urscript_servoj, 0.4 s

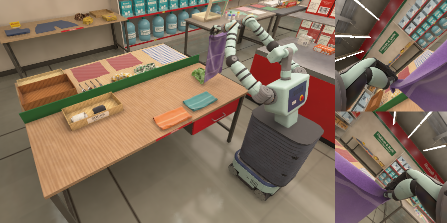R joints 131 35 -48 45 72 -89 60, 751 -87 1244, 50 1 -87, 87 1 50, 0, tips 13 32 105, 19 43 106, 4 42 106. L joints 132 41 -57 53 75 -99 76, 737 137 1243, 49 11 -87, -85 -18 -50, 0, tips 12 -42 101, 19 -40 103, 4 -46 105. Torso joints 111. Base. Camera -421 1405 1814, 63 -44 -64, -58 -82 0
servoj([2.2870, 0.6036, -0.8396, 0.7788, 1.2529, -1.5529, 1.0477]) # right
rq_move(255) # right
set_thumb([0.013, 0.032, 0.105]) # right
set_index([0.019, 0.043, 0.106]) # right
set_middle([0.004, 0.042, 0.106]) # right
servoj([2.3094, 0.7204, -1.0032, 0.9288, 1.3117, -1.7305, 1.3323]) # left
rq_move(255) # left
set_thumb([0.012, -0.042, 0.101]) # left
set_index([0.019, -0.040, 0.103]) # left
set_middle([0.004, -0.046, 0.105]) # left
set_torso([0.111])
set_base([0.000, 0.000, 0.0000])

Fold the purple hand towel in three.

servoj([2.1899, 0.6721, -0.8347, 0.9987, 1.2759, -1.6410, 1.1829]) # right
set_thumb([0.018, 0.068, 0.086]) # right
set_index([0.014, 0.020, 0.093]) # right
set_middle([0.004, 0.030, 0.098]) # right
servoj([2.2353, 0.7828, -0.9969, 1.1043, 1.3512, -1.8046, 1.4498]) # left
set_thumb([0.017, -0.061, 0.089]) # left
set_index([0.016, -0.027, 0.095]) # left
set_middle([0.004, -0.036, 0.099]) # left
set_base([0.000, 0.000, 0.0001])
